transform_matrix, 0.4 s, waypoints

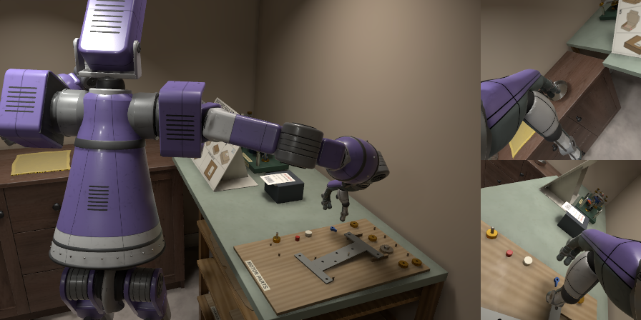R 96 -637 112, 1 -1 -100, 91 42 1, 58, tips 15 10 124, 24 83 125, 6 83 125, -10 40 66. L 495 175 246, 0 0 -100, -100 0 0, 96, tips 15 12 123, 21 -106 124, 4 -106 125, -13 -107 122. Base. Camera -959 -313 725, 92 -2 -39, -1 -100 4
right matrix: -0.420 0.907 0.012 0.096 0.907 0.420 -0.008 -0.637 -0.013 0.008 -1.000 0.112; gripper: 0.058; thumb: 0.015 0.010 0.124; index: 0.024 0.083 0.125; middle: 0.006 0.083 0.125; ring: -0.010 0.040 0.066
left matrix: 0.000 -1.000 0.000 0.495 -1.000 0.000 0.000 0.175 0.000 0.000 -1.000 0.246; gripper: 0.096; thumb: 0.015 0.012 0.123; index: 0.021 -0.106 0.124; middle: 0.004 -0.106 0.125; ring: -0.013 -0.107 0.122
base: 0.000 0.000 0.000

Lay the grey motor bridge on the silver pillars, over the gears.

right matrix: -0.510 0.860 0.026 -0.005 0.858 0.511 -0.055 -0.640 -0.060 -0.005 -0.998 0.072; thumb: 0.015 0.009 0.124; ring: -0.010 0.040 0.065
left matrix: -0.001 -1.000 0.000 0.496 -1.000 0.001 0.000 0.175 0.000 0.000 -1.000 0.245
